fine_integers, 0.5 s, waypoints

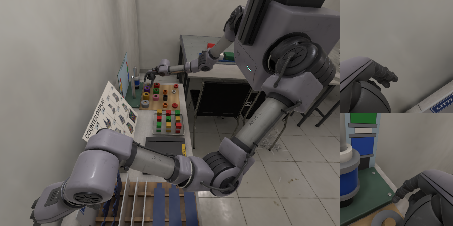R 493 -587 865, 27 22 -94, 57 -82 -2, 49, tips 15 1 125, 24 87 126, 5 43 74, -11 40 65, -27 37 59. L 615 441 1146, 0 -2 -100, -100 1 0, 96, tips 15 12 123, 26 -105 124, 5 -106 125, -16 -106 122, -40 -102 103. Base. Camera 402 605 1633, -7 -73 -68, -100 3 7
49322,-58654,86506,-28380,-8842,-4960,4885,1497,120,12469,2410,8673,12612,500,4339,7374,-1134,4034,6548,-2701,3739,5878,61497,44112,114608,22024,-22201,301,9600,1501,1197,12309,2592,-10543,12444,500,-10619,12530,-1612,-10634,12168,-3972,-10203,10318,0,0,0

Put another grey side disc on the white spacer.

49322,-58654,85706,-28400,-8849,-4946,4706,1498,449,12432,2449,8930,12608,500,4360,7346,-1140,4034,6577,-2725,3717,5883,61490,44122,114688,22025,-22203,301,9600,1500,1195,12309,2592,-10541,12444,500,-10617,12530,-1612,-10634,12168,-3972,-10202,10319,-32,-2,0
